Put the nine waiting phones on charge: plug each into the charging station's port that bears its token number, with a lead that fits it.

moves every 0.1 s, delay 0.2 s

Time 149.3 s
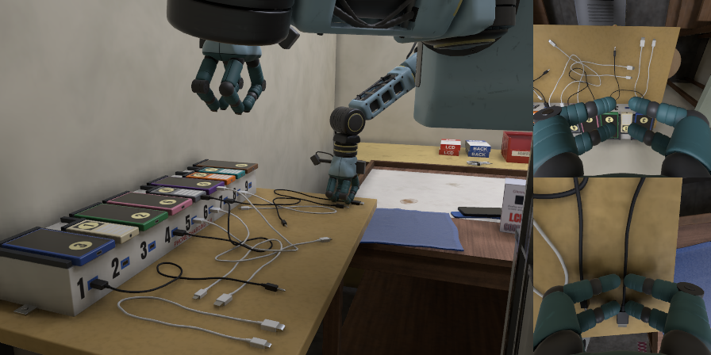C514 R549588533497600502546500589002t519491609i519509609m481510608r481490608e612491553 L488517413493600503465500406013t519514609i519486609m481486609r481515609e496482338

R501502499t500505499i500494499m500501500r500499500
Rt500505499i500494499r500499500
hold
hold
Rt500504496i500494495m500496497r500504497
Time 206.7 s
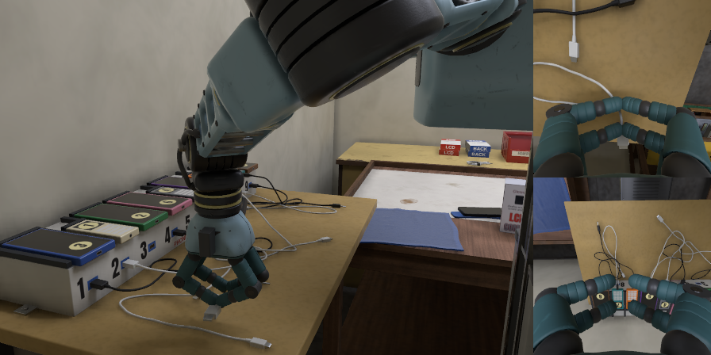C514 R522517507493600503464500407013t519486609i519515609m481515609r481486609e581486553 L486577388501600504594500465000t519506609i519494609m481494609r481506609e513491322

L482496496500549500500e490497507
L482497497500549500500
L482497499500549500500
L483498503500549499500
L483498509500548499500
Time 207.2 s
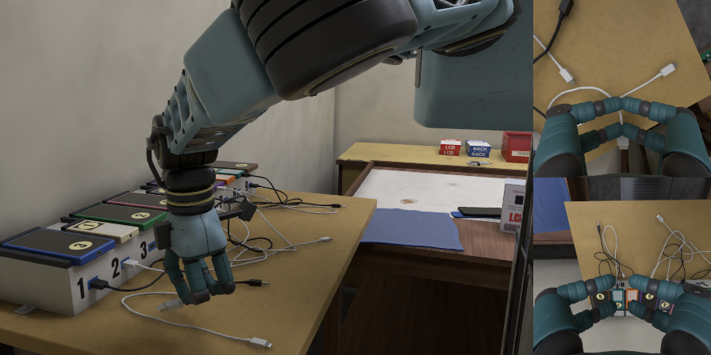C514 R522517507493600503464500407013t519486609i519515609m481515609r481486609e581486553 L478575387504600503547500412000t519506609i519494609m481494609r481506609e510490324

L483498513500548500500
L482498516500548500500i500505497m500504497r500495497
R502500500 L482498518499548500500t500497497i500506496m500505496r500495496
L484499523499543500500t500496497m500506496r500494496
L488499529500536500500i500507495m500506495r500494495e479504528
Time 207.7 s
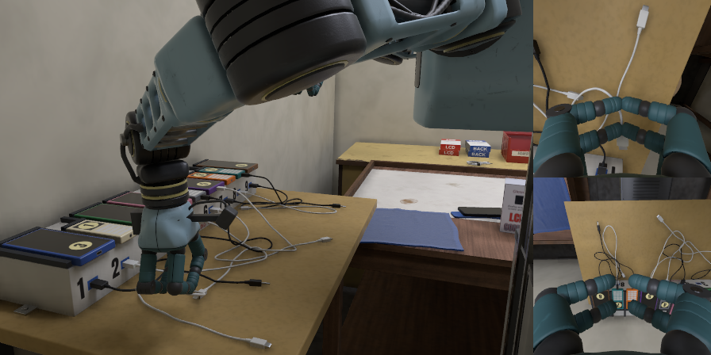C514 R522517507493600503464500407013t519486609i519515609m481515609r481486609e581486553 L470575391506600499476501403000t519506609i519494609m481494609r481506609e503492330

L494500540500524500500t500495497m500507495r500493495e478503532
L499501549i500508494m500507494r500493494
L504502558500499501500t500495496m500508494r500492494
L507503563500489501500i500509493m500509493r500491493
L507505563500480500500t500494496
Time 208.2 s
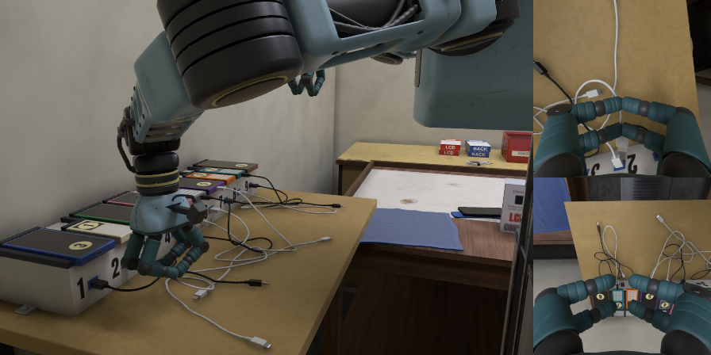C514 R522517507493600503464500407013t519486609i519515609m481515609r481486609e581486553 L465575405506600495434500425000t519505609i519494609m481495609r481505609e494494343

L505507559500475500500t500494495i500510492m500510492r500490492
L500509546500477500500
L494509532501483500500t500493494i500511491m500511491r500489491
L492507517
L493504507i500512490m500512490r500488490
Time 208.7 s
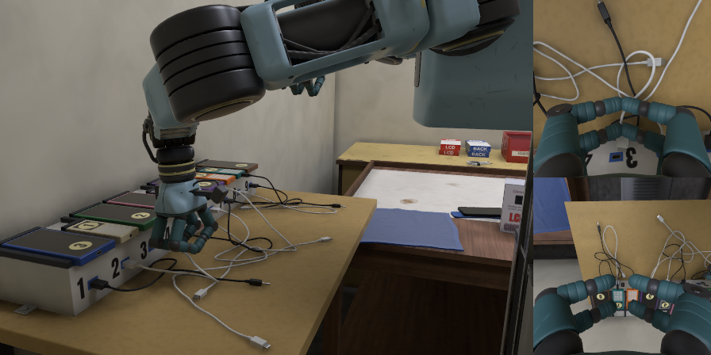C514 R522517507493600503464500407013t519486609i519515609m481515609r481486609e581486553 L467578430507600496455499411000t519505608i519495609m481495609r481505609e488500364

Lt500492494
L498500500i500513490m500513489r500487489
Li500513489r500487488
Lt500491493m500514488r500486488
Li500514488m500514487r500486487
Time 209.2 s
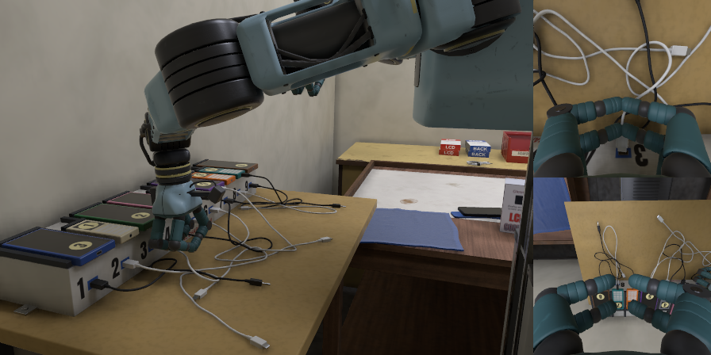C514 R522517507493600503464500407013t519486609i519515609m481515609r481486609e581486553 L465580435508600497462500408000t519505608i519495608m481495609r481505609e488501369

Lm500515487
Lt500491492i500515487m500515486r500485486
Lt500490492i500515486
Li500516486m500516485r500484485
Lt500490491i500516485m500516484r500484484
L500499498t500489491m500517484r500483484
Lt500489490i500517484m500517483r500483483
Li500517483r500482482
Lm500518482
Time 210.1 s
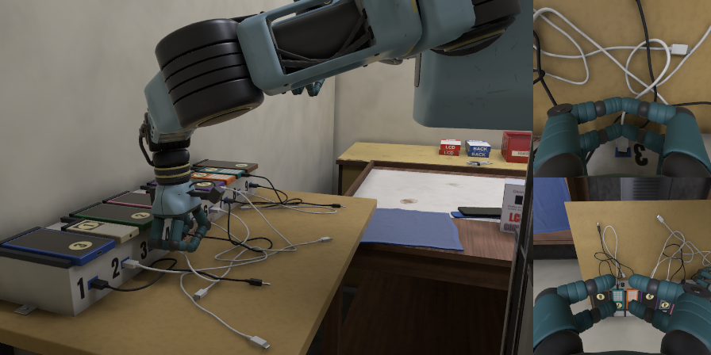C514 R522517507493600503464500407013t519486609i519515609m481515609r481486609e581486553 L464580435508600497462500408000t519505608i519495608m481495609r481505609e488501369

Lt500488490i500518482m500518481r500482481
Lt500488489r500481480
L500500499502500499500m500519480e499497500
L499500500507500496500
L498500500510499494500
L497501500509499494500
L497500501506500496500
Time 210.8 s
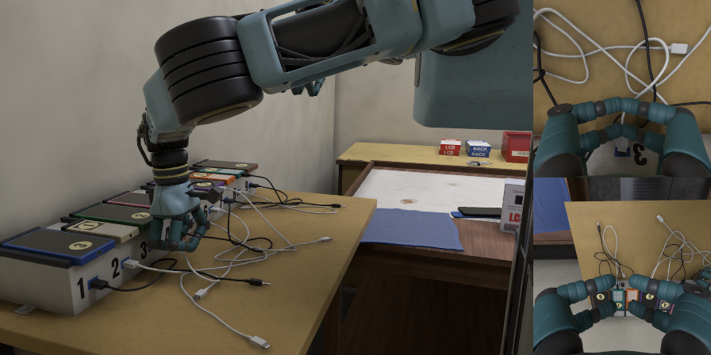C514 R522517507493600503464500407013t519486609i519515609m481515609r481486609e581486553 L464580435509600500462503408000t519504608i519495608m481495609r481505609e488501368

L497500501
hold
hold
L499499500
hold
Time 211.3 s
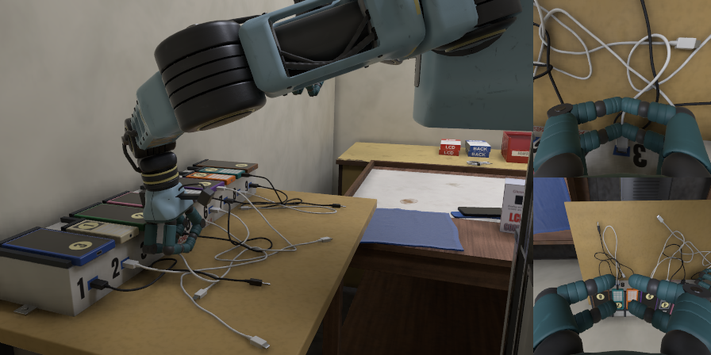C514 R523517507493600503464500407013t519486609i519515609m481515609r481486609e581486553 L463580436515599508462513408000t519504608i519495608m481495609r481505609e488502366

hold
hold
L501499500
hold
L502500499
L503500499
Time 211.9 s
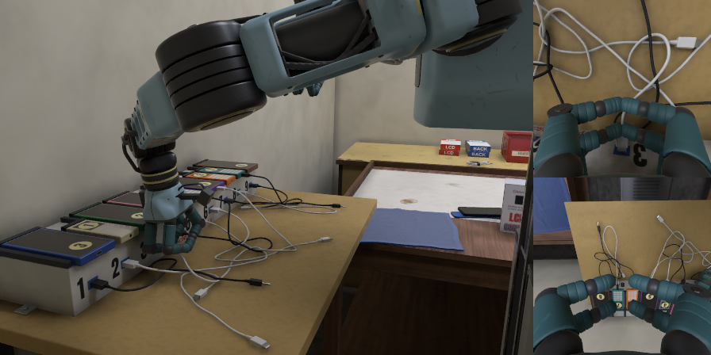C514 R523517507493600503464500407013t519486609i519515609m481515609r481486609e581486553 L463580436515599508462513408000t519504608i519495608m481495609r481505609e488502367

L502499500
L501499500
L499499500
hold
L499499500
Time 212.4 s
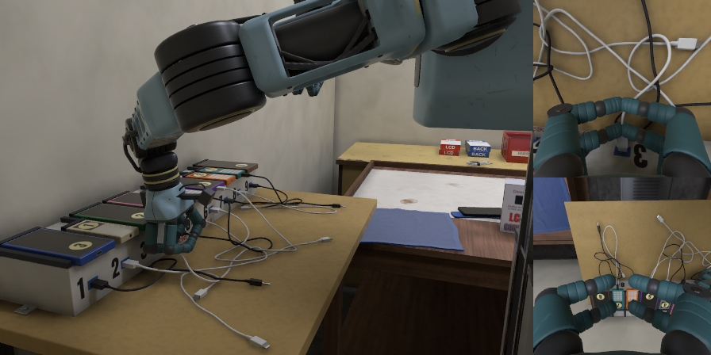C514 R522517507493600503464500407013t519486609i519515609m481515609r481486609e581486553 L463580436515599508462513408000t519504608i519495608m481495609r481505609e488502366

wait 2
L499499500
L498498500501499500500
L496498500
L495498501
L494499502
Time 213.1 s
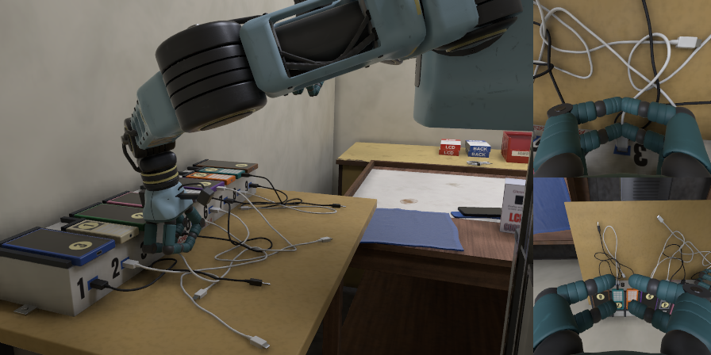C514 R523517507493600503464500407013t519486609i519515609m481515609r481486609e581486553 L463580436515598508463514408000t519504608i519495608m481495609r481505609e488502367

L493499502
L492499502
L492499502
hold
hold
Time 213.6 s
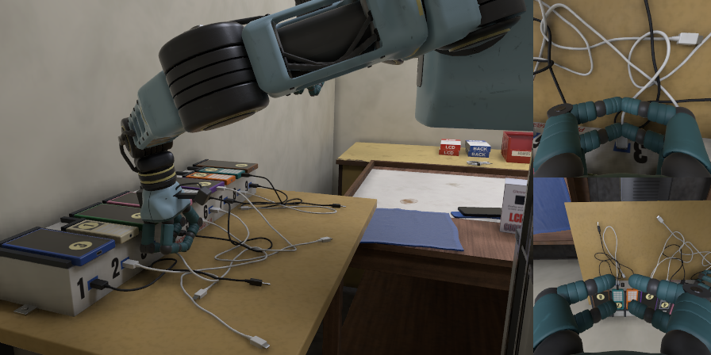C514 R523517507493600503464500407013t519486609i519515609m481515609r481486609e581486553 L461580437515598509463514408000t519504608i519495608m481495609r481505609e488502368

L496498500
hold
hold
hold
R500503499500506499500 L497499500t500491491i500516484m500516483r500484483
R501506499499513499500 L498499500t500501497i500504493m500504492r500496492
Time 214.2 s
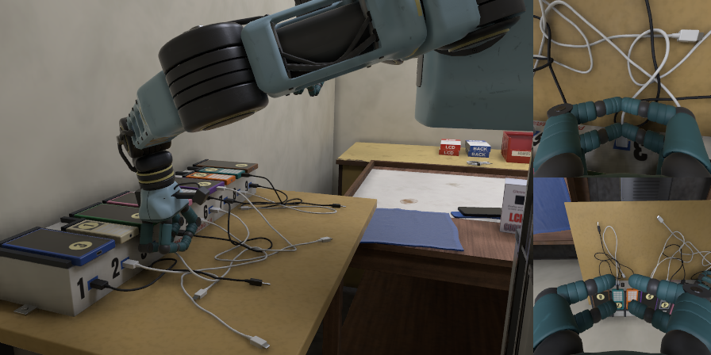C514 R523517507493600503464500407013t519486609i519515609m481515609r481486609e581486553 L461580437515598509463514408000t519504608i519495608m481495609r481505609e488502368

R503513499499525499500 L500499499t500512501i500488500m500488499r500512499
R504518500499535499500 L501499499t500515502i500482502m500482501r500518501
R506522500499543499500 L503499498t500513503i500483503m500480502r500520502
R507522500499547499500 Lt500509501m500489501r500516501
R506523500499549500500 L504498498m500496500r500506500
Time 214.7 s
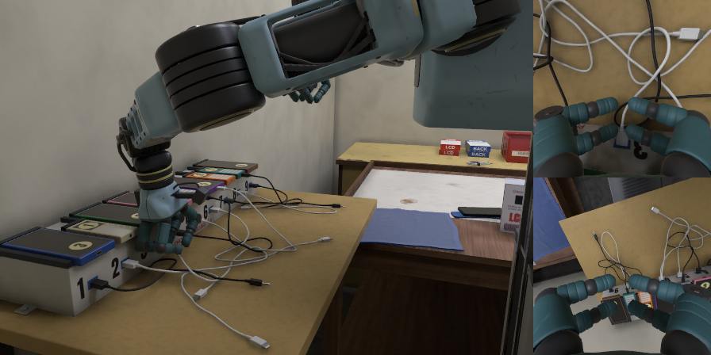C514 R523522507496600503437500422013t519486609i519515609m481515609r481486609e581488553 L461580437515598509463514408016t519516608i519484608m481484608r481516608e488502368

R505524501499550500500 L504494498500500501500r500500501
R504524503499550500500 L505488498501500503500t500501500r500499500
R504525505498550500500e508506500 L507479497501500504500
R504524506498550500500e510504501 L512467494501500504500r500499500
R504524507498550500500e512503502 L517455491501500503500t500495500i500505500m500505500r500495500
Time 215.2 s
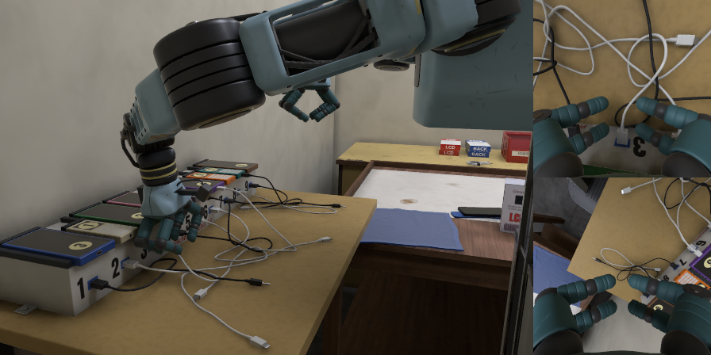C514 R525533508499600504401500485013t519486609i519515609m481515609r481486609e583491553 L462577436513599510463514408029t519523609i519477609m481477609r481524609e488501366

R504524508499549501500 L523444486500500503500
R504524508499549501500 L527437481499500503500t500495500i500505500m500505500r500495500
R504524510499549501500 L529434476497499504500t500495500i500505500m500505500r500495500e507471470
R505524511499550502500 L529435473496499505500m500504500r500495500e509471471
R507524512499550502500 L529435472496499506500t500497498i500505497m500504498r500496498e511472472
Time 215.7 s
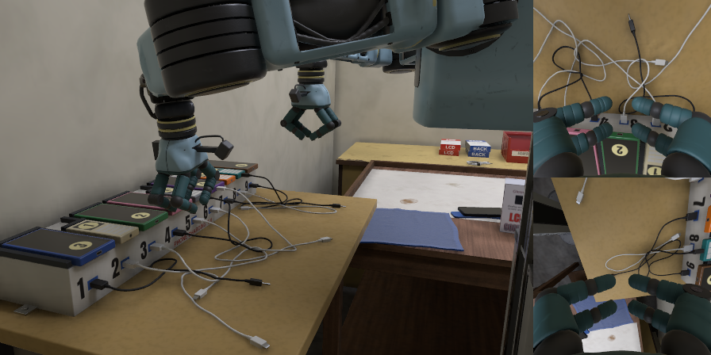C514 R526544511501600501417500556013t519486609i519515609m481515609r481486609e588493554 L470556431506599510462512408020t519518609i519482609m481482609r481519609e489493354

R508524512499550502500 L529436471496499506500t500499500i500501500m500502500r500498500e512475475
R509524513500549502500 L529437472496499505500e512477479
R509524514500549502500 L527441473495499504500m500500501e511477483
R511526514500546502500 L522452478496499503500
R512529514500542502500 L516466484497499502500
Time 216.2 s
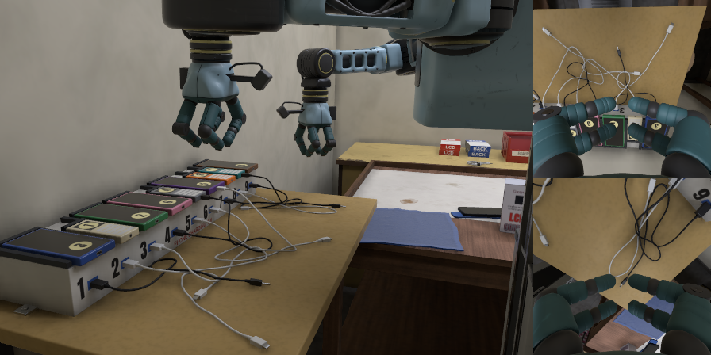C514 R529554517499600500478500598013t519486609i519515609m481515609r481486609e596494554 L482528419496600506463504407013t519514609i519485609m481486608r481515609e494482341

R514534514500531501500 L509480491498499501500
R515539514501520501500
R514537511
R511531508
R508519505500501500500
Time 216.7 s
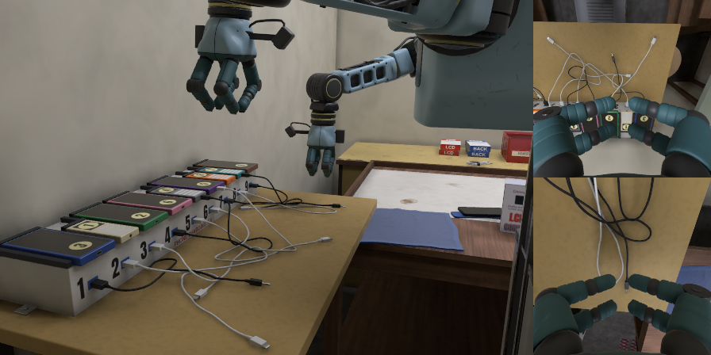C514 R534569523497600501528500596013t519486609i519515609m481515609r481486609e602494554 L487517413493600503465500406013t519514609i519485609m481485609r481515609e497476337

R504509502
hold
hold
hold
R506506498502500507500
R511512497504500512500
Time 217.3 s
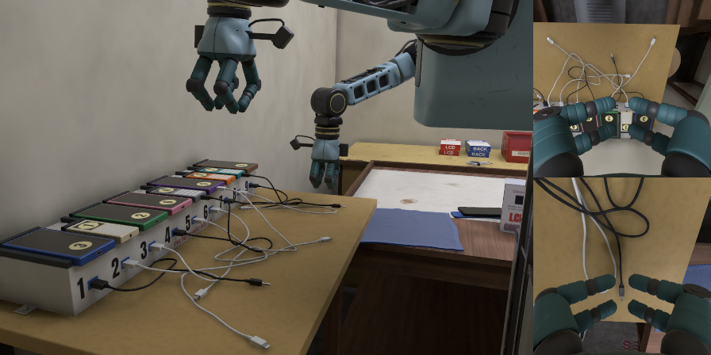C514 R537576524497600501529500596013t519486609i519515609m481515609r481486609e604495553 L487517413493600503465500406013t519514609i519485609m481485609r481515609e497476337

R514519495504500515500
R512523495503499513500
R508523496502499508500
R504520500501499504500
R502514503500495501500
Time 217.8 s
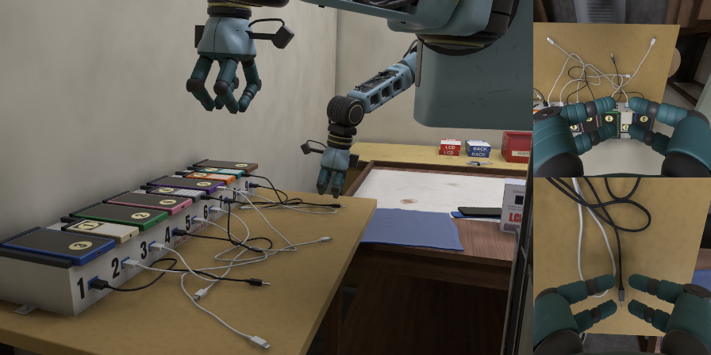C514 R540581523483598505529500596013t519486609i519515609m481515609r481486609e610493553 L487517413493600503465500406013t519514609i519485609m481485609r481515609e497476337

R503508507500491500500
R504503511500486500500
R504501515501483500500
R503499515500483499500
R501496512500486498500m500501501
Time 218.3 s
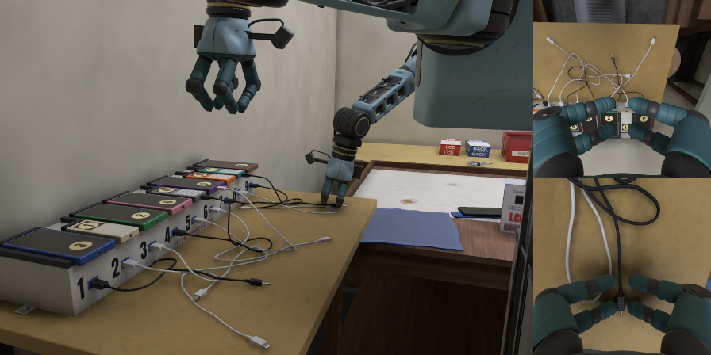C514 R541587525480598504520500598013t519486609i519515609m481514608r481486608e611494552 L486517413493600503465500406013t519514609i519485609m481485609r481515609e497476337

R498489507500491496500
R495481502500495493500
R491477500500498489500
R488478498500499487500
R490485499500500489500
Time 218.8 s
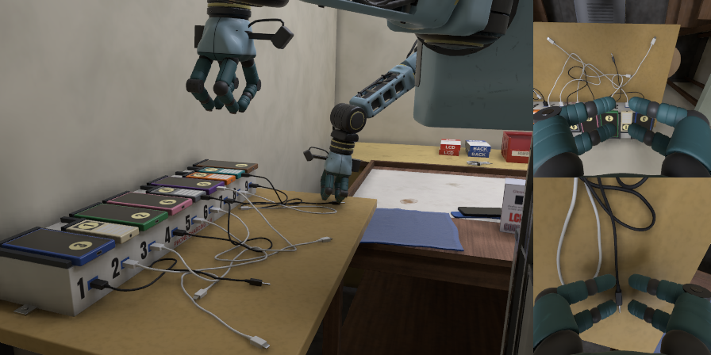C514 R541583530485599500502500600013t519486609i519515609m481515609r481485609e611491553 L487517414493600502465500406013t519514609i519485609m481485609r481515609e497476337

R494492499
R499497499
hold
hold
hold
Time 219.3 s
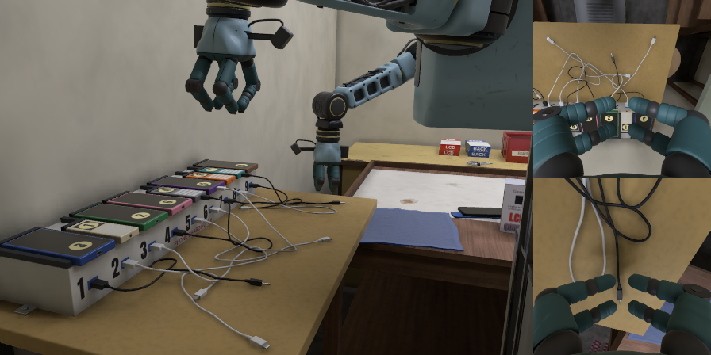C514 R538578529497600500502500600013t519486609i519515609m481515609r481485609e606494553 L486517413493600502465500406013t519514609i519485609m481485609r481515609e497476337

hold
R499507498500499500500
R499514497500498500500
R499522496
R500524497500498501500
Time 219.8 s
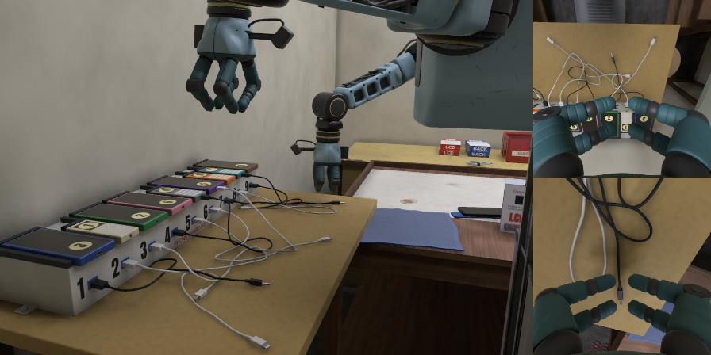C514 R537579529497600500501500600013t519486609i519515609m481515609r481485609e606494553 L486517413493600503465500406013t519514609i519485609m481485609r481515609e497476337

R500521497
R501514499
hold
R501502499
hold
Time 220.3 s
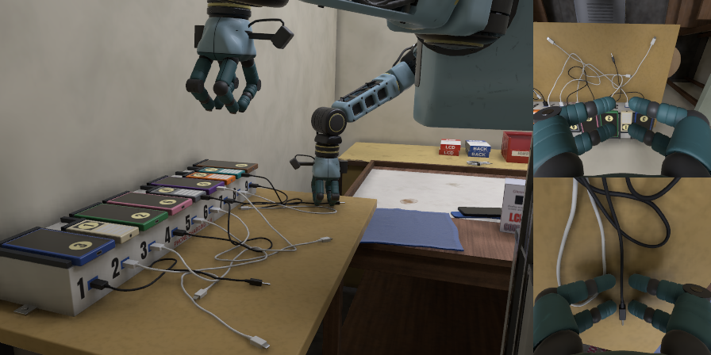C514 R537588528496600500499500600013t519486609i519515609m481514609r481486609e603499552 L486517413493600503465500406013t519514609i519485609m481485609r481515609e497476337

Rt500505500i500495500m500496501r500504501
Rr500504501
R501502500t500505500i500495500m500496501r500504501
Rt500505500i500495500m500496501r500504501
Rt500505500i500495500m500501501r500499501
Rt500504500i500495500
